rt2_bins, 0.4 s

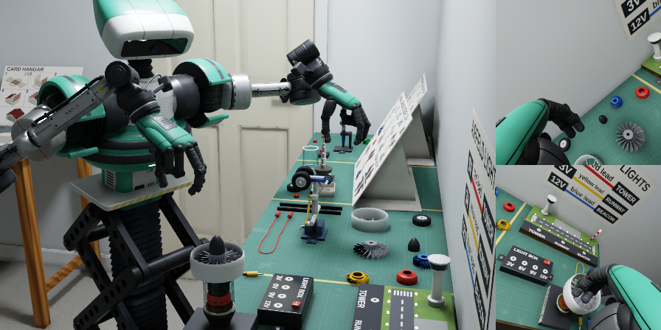R 475 -224 264, -1 0 -100, 97 25 -1, 56, tips 15 11 125, 24 82 125, 6 82 125, -10 40 66, -21 39 60. L 497 259 261, 4 -5 -100, -92 -39 -2, 56, tips 15 -11 125, 24 -82 125, 6 -82 126, -10 -40 66, -21 -39 59. Base. Camera 1311 -873 617, -68 67 -29, 71 70 -2

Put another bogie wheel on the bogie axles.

0 128 128 128 128 128 128 106 128 128 128 128 128 128 128 128 128 128 128 128 128 128 128 145 171 92 125 126 187 106 128 128 128 128 128 128 128 128 128 128 128 128 128 128 128 128 128 128
